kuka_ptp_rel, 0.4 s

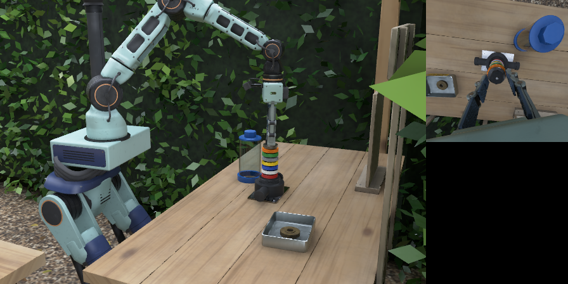R joints -40 36 -29 89 19 61 170, 535 186 961, -1 0 -100, -30 96 0, 48. Torso joints 336. Base. Camera 877 -1241 1344, -34 90 -26, 93 35 -1

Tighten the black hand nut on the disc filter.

PTP_REL {A1 4.19, A2 -1.12, A3 6.22, A4 -0.06, A5 -4.21, A6 -0.80, A7 -24.55}
GRIP(66.4)
